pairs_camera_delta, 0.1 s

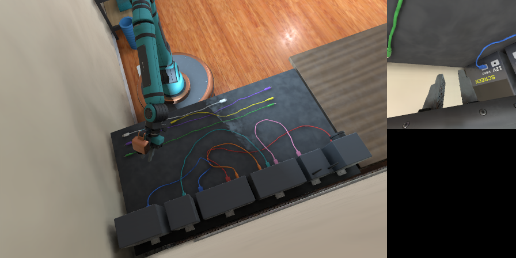R -217 131 1098, -25 90 35, 90 35 -25, 25. Camera 1133, -11 -38 -92

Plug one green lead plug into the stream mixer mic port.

position x=-44 y=-37 z=+22 rotation rx=+1.4 ry=+4.8 rz=+11.5
